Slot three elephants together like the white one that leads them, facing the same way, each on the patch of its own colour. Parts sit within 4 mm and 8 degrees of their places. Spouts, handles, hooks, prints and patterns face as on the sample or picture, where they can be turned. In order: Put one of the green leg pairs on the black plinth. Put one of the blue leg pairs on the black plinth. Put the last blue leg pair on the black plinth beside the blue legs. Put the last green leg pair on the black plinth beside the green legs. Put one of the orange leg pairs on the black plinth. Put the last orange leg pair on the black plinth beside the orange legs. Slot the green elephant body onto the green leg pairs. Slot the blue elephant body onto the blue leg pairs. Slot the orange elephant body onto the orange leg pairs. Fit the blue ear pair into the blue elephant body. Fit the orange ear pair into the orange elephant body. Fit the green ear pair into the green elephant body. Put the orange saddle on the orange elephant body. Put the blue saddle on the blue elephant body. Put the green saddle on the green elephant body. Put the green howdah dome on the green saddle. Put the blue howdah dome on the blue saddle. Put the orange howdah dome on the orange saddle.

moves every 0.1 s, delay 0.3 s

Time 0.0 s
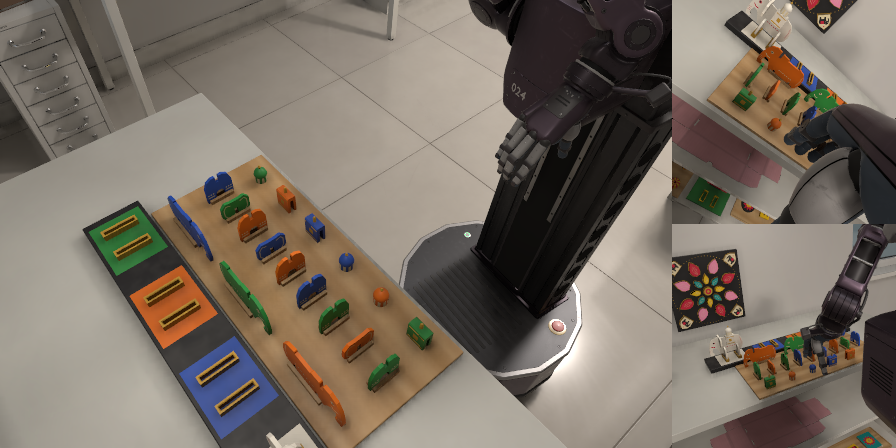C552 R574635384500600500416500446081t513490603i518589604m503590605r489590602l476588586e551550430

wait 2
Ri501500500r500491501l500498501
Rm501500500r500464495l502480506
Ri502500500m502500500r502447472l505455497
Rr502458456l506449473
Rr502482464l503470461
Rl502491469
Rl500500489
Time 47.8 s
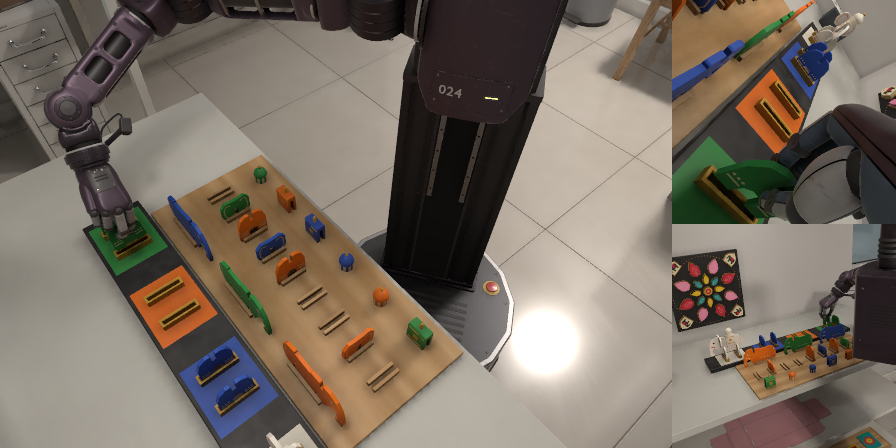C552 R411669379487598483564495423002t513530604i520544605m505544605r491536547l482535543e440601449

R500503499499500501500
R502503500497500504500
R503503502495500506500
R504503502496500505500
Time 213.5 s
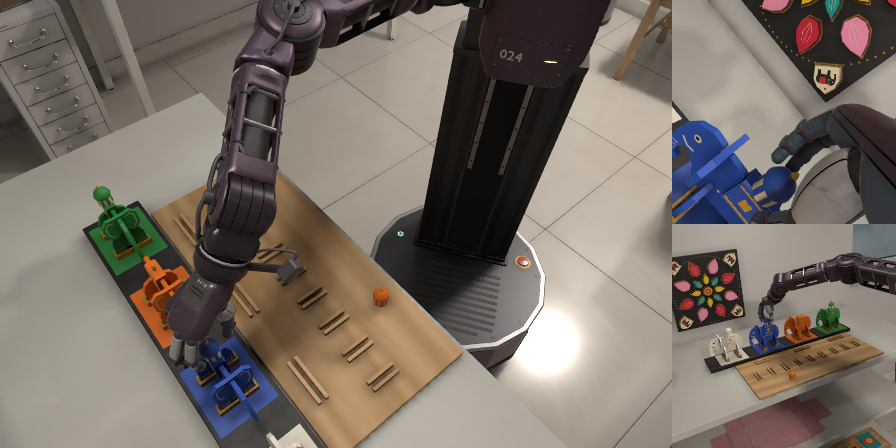C552 R461650321497600498439497421039t513514604i520565606m505565605r491535551l481534546e484593406

R541506525500501499500l500500501
R544518527501501499500
R545521527r500500501l501500501
R545522527501500499500e496501506
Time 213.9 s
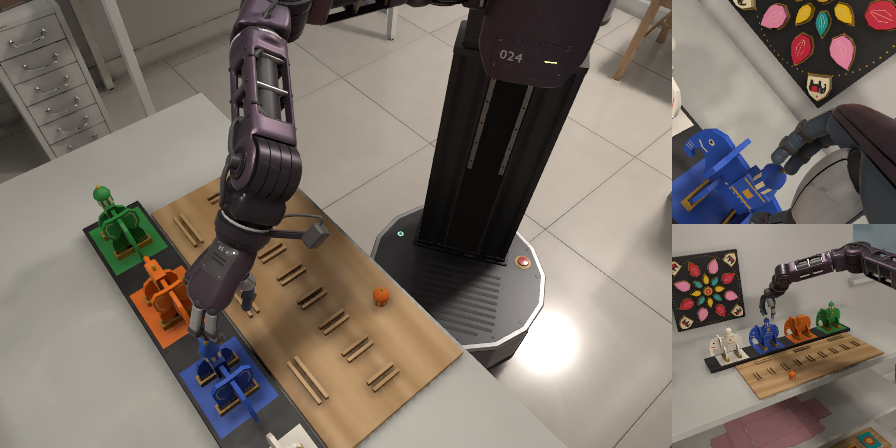C552 R472645328497600498438497421039t513514604i520564606m505565605r491534554l482533549e480587413

R545522527
R544521527501501499500
R545522528
R545522527
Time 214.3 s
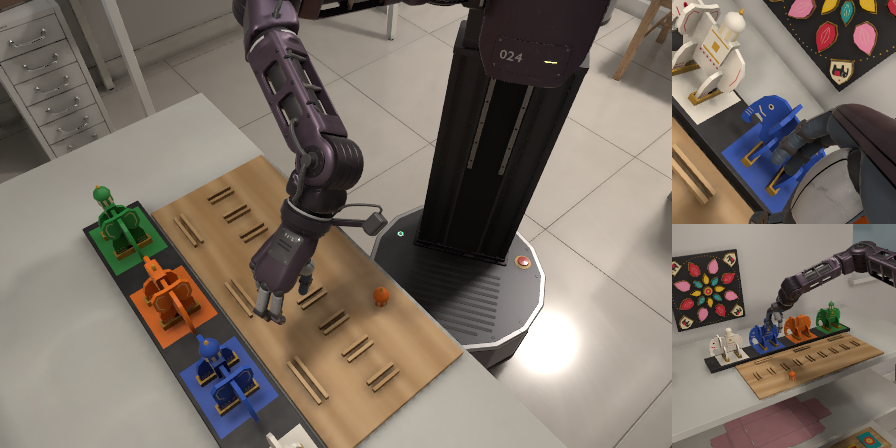C552 R489654338498600499438498422039t513514604i520564606m505565605r491534555l482533550e478587416

R544522527501500499500e506509489
R542522525
R538522523
R529522517500500499500
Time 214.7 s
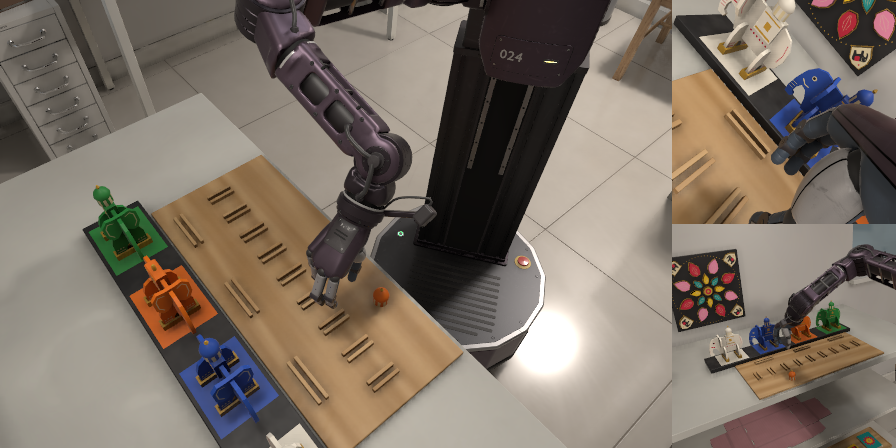C552 R506662349499600500437499422039t513514604i520564606m505565605r491534555l482533550e479591414

R519519511
R509512505
R504505503
hold
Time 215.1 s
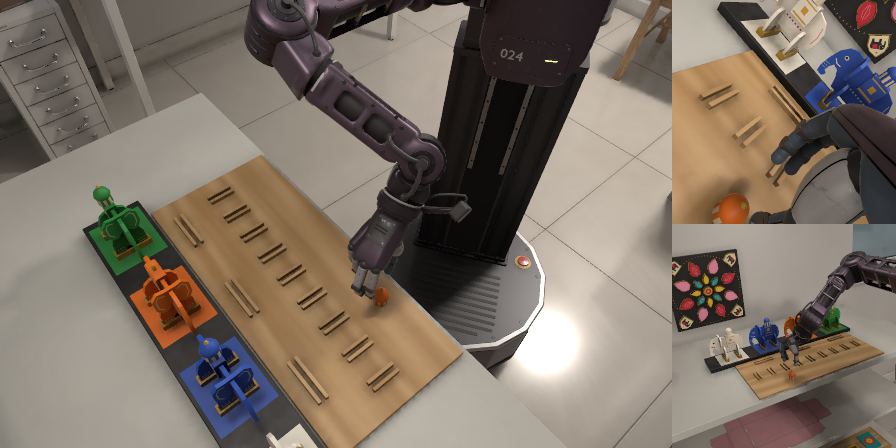C552 R517671356500600500437500422039t513514604i520564606m505565605r491534555l482533550e482596409

hold
hold
R501510500501500500500t500510500i500494500m500495500
R501521500e504510495
R501526500t500504500i500494500m500495500
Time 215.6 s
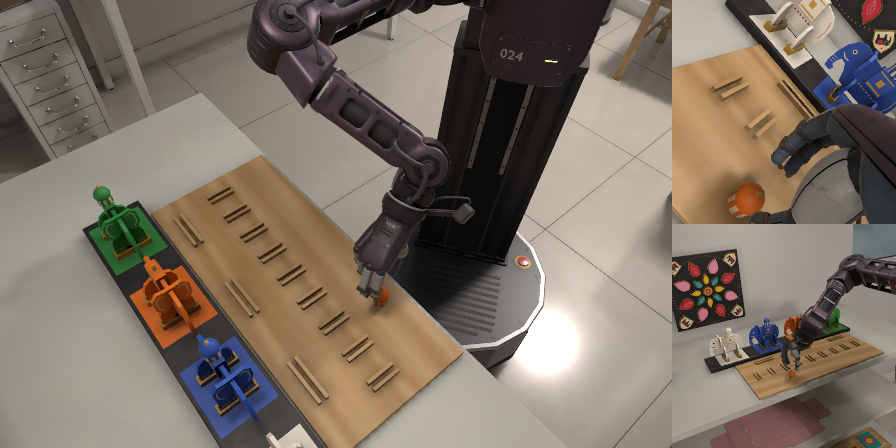C552 R518672357500600500437500422039t513514604i520564606m505565605r491534555l482533550e482597409

R501522500t500503500i500495500m500495500
R501515500t500499500i500498500m500499500
R501510500t500505499i499497499m500498499r500500499l500500499
Rt500507499i499496499m500498499r500500498l500500498
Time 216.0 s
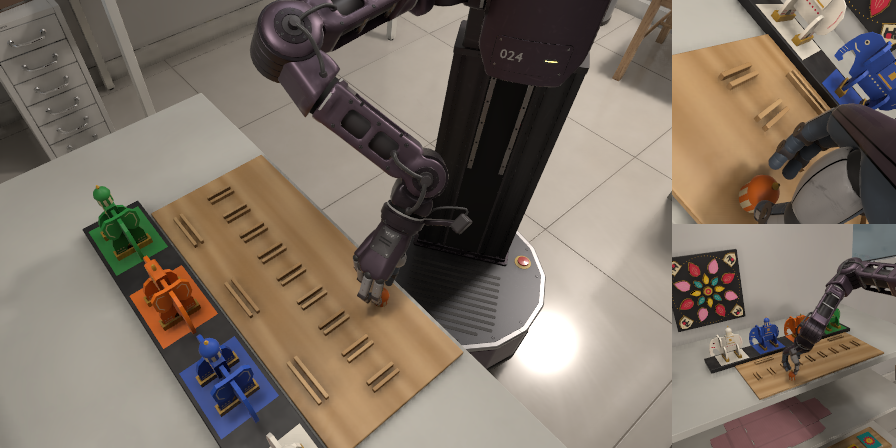C552 R518680357500600501437501422025t513521604i520558606m505559605r491534555l482533550e484602407

Rr500500498
Rt500504499r500500498l500500498
R501500501m500497499r500500498l500500498
Ri500497499r500500498
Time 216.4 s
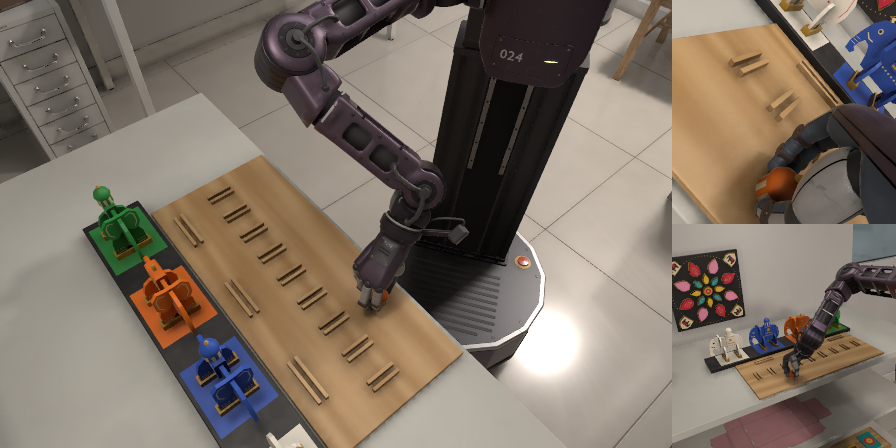C552 R518683357500600501437501422019t513524604i520555605m505557605r491534554l482533548e484604406

Rr500500498l501501498
Rt501504499m500498500r500501498
R501498500
R498492500
R493484500
R479478500e487483516
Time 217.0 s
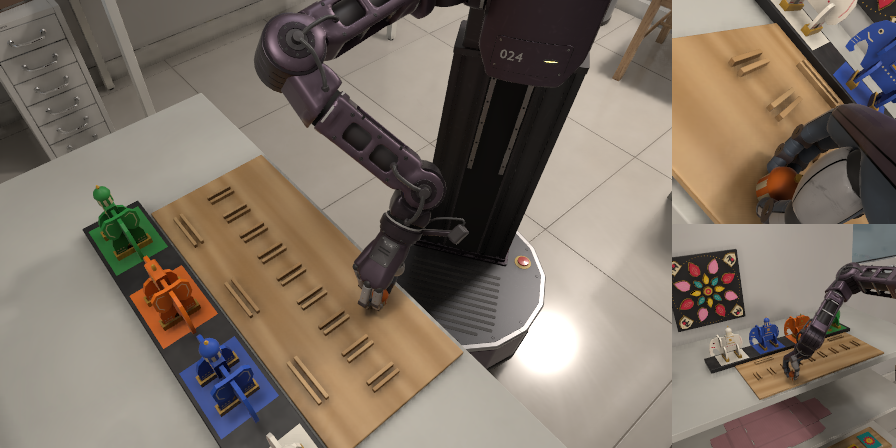C552 R518683357500600501437501422019t513524604i520554605m505556605r492535550l482534545e484604407

R465476499e481480525
R455476499e480480531
R451477499
R449477499500501500500
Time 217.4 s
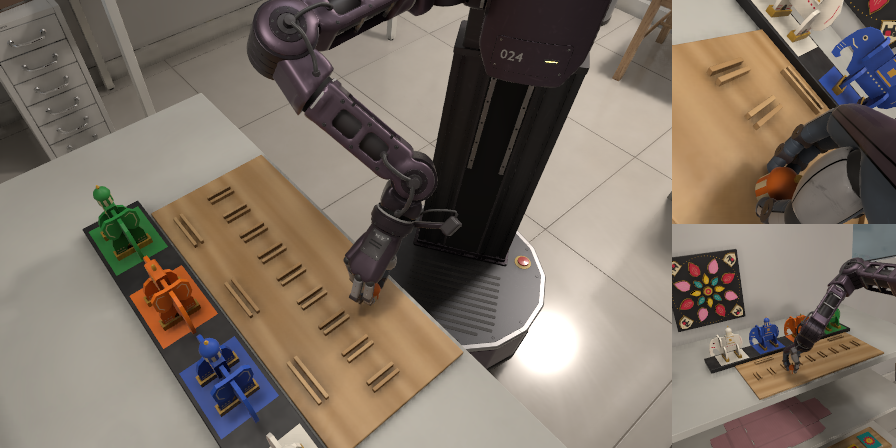C552 R510676356500600501437501422019t513524604i520554605m505556605r492535550l482534545e479598412

R449478498e484495535
R448477498e487497532
R448477498
R448476498
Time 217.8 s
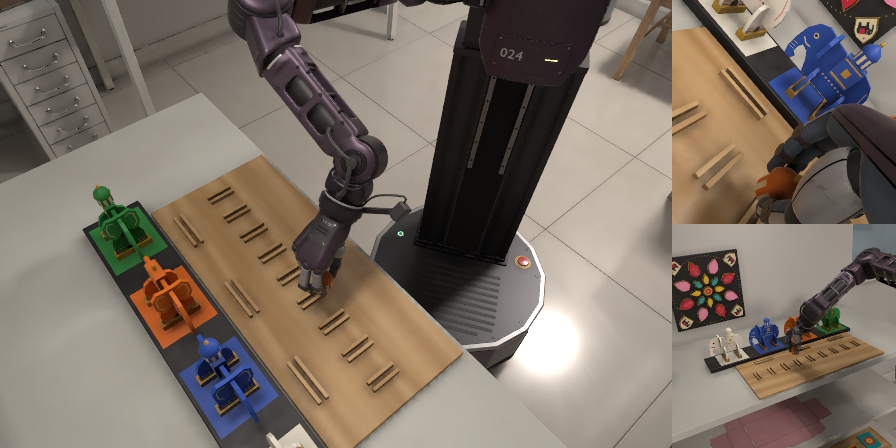C552 R491667355501600501437501423019t513524604i520554605m505556605r492535550l482534545e472593425

R449478499501500500500
R448477498
R449478498
R449477498
